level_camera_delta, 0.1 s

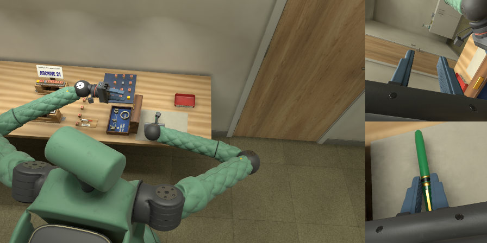R -70 1449 916, 3 73 68, 100 0 -4, 15. L -237 1186 918, 98 0 -17, -1 100 -8, 38. Camera 1482, 5 84 55, 100 -6 0

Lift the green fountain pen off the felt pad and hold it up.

R506470486497493499485 L546502492500500500500
